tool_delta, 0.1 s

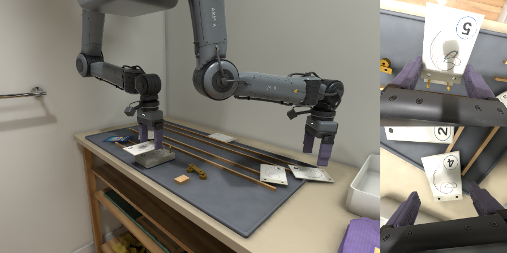R 409 291 683, 0 100 0, 6 0 100, 94. L -138 288 773, 1 100 0, -70 0 72, 79. Base. Camera 372, 0 28 96, 100 -1 0

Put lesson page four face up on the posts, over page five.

R498501502499500500500 L494500500500500500492 B500500500
